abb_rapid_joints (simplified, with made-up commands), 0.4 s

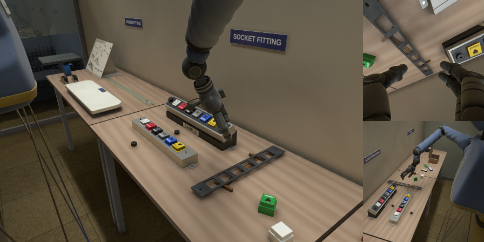R joints 95 58 -122 121 -54 -37 89, 701 -372 955, 44 -9 -89, 52 84 17, 78, tips 0 -51 177, 15 50 178, -15 49 178. Torso joints 856. Base. Camera 92 -992 1396, 51 75 -43, 82 -58 -4
MoveAbsJ [95.3,58.4,-122.0,121.1,-54.5,-36.6,89.1], v10, fine, tool0;
g_MoveTo 77.8;
Set_thumb [0.0,-50.8,176.8];
Set_index [15.2,49.6,178.5];
Set_middle [-15.2,49.5,178.3];
Set_torso [855.5];
Set_base [0.0,0.0,0.0];

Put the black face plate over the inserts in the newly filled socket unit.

MoveAbsJ [95.3,55.4,-124.1,104.5,-55.4,-13.9,55.6], v300, fine, tool0;
g_MoveTo 78.4;
Set_thumb [0.0,-51.1,176.8];
Set_index [15.2,50.0,178.5];
Set_middle [-15.2,50.3,178.2];
Set_torso [854.6];
Set_base [-0.1,-0.1,0.0];
